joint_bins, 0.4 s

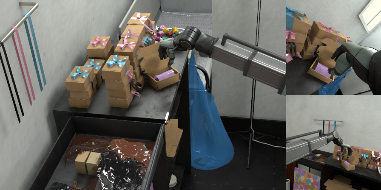R joints 60 104 120 120 -26 -59 34, 376 -697 127, 0 -24 -97, 0 -97 24, 35, tips 15 22 124, 21 72 125, 4 72 125, -12 72 122. Torso joints 536. Camera 1302 783 1183, -39 -72 -57, -85 52 -8

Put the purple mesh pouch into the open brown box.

123 140 122 122 127 115 127 175 128 117 128 128 139 128 128 139 128 128 139 128 128
